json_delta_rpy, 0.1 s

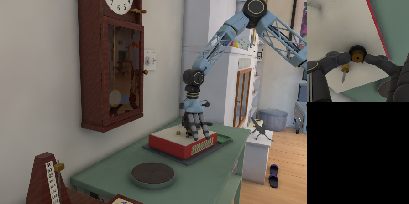R 649 202 849, 0 0 -100, -67 75 0, 28, tips 0 -27 158, 30 121 160, 0 25 160, -30 121 160. Camera 333 1314 1220, 42 -89 -19, -90 -43 2

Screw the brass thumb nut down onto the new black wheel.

{"arm": {"rotation": {"roll": 0.0, "pitch": 0.0, "yaw": 9.1}, "grip": 0.15, "thumb": {"thumb_x": 0.0, "thumb_y": 2.4, "thumb_z": -0.1}, "middle": {"middle_x": 0.0, "middle_y": -2.1, "middle_z": 0.4}, "ring": {"ring_x": 0.0, "ring_y": 1.0, "ring_z": -1.0}}}
